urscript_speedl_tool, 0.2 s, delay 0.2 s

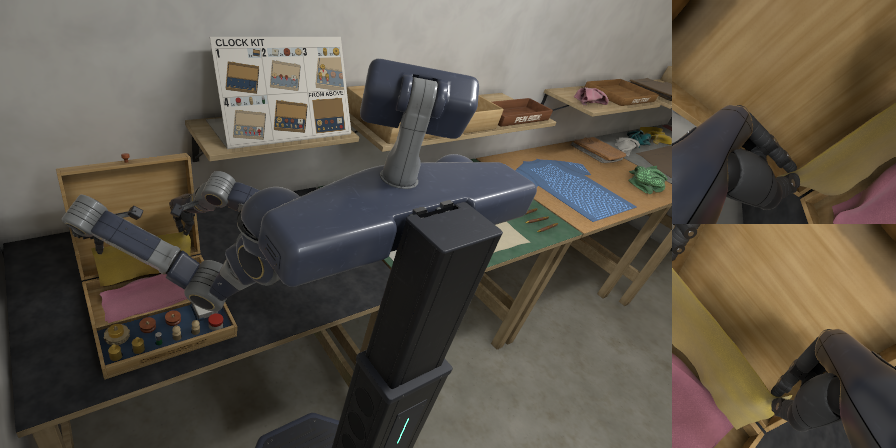R -303 837 1028, -8 100 6, -79 -10 61, 0, tips 10 34 124, 18 46 124, 6 45 63, -10 42 56, -22 42 51. L -483 836 921, -5 99 9, 46 10 -88, 0, tips 14 -33 124, 18 -46 124, 6 -45 63, -10 -43 56, -22 -42 51. Base. Camera 996, 9 59 80, 99 -15 0

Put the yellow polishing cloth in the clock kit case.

speedl(in_tool([0.006, -0.015, 0.030, 0.00, 0.00, 0.00]), a=5) # right
rq_move(255) # right
set_thumb([0.000, 0.000, 0.000]) # right
set_index([0.000, 0.000, 0.000]) # right
set_middle([0.000, 0.000, 0.000]) # right
set_ring([0.000, 0.000, 0.000]) # right
set_little([0.000, 0.000, 0.000]) # right
speedl(in_tool([0.001, 0.018, 0.031, 0.00, 0.00, 0.00]), a=5) # left
rq_move(255) # left
set_thumb([0.000, 0.000, 0.000]) # left
set_index([0.000, 0.000, 0.000]) # left
set_middle([0.000, 0.000, 0.000]) # left
set_ring([0.000, 0.000, 0.000]) # left
set_little([0.000, 0.000, 0.000]) # left
set_base([0.000, 0.000, 0.00])
